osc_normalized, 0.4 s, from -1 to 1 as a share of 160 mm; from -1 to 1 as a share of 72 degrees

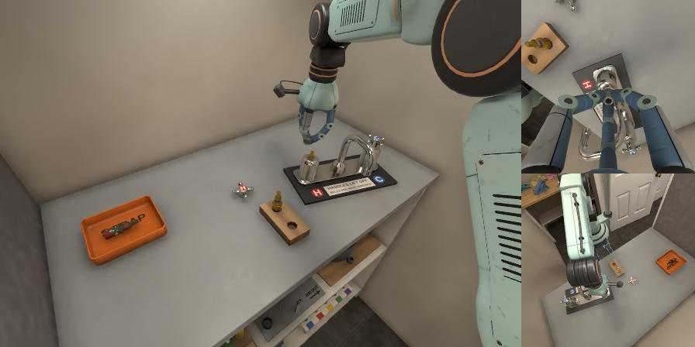R 491 -212 145, 1 1 -100, 36 -93 0, 8, tips 0 -12 146, 11 7 146, -10 6 146. Base. Camera 122 237 490, 60 -48 -64, -59 -80 5

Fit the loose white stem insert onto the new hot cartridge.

[-0.067, -0.052, -0.063, 0.000, 0.001, 0.094, 1.00, 0.000, 0.000, 0.000, 0.000, 0.000, 0.000, 0.000, 0.000, 0.000, 0.000, 0.000, 0.000]
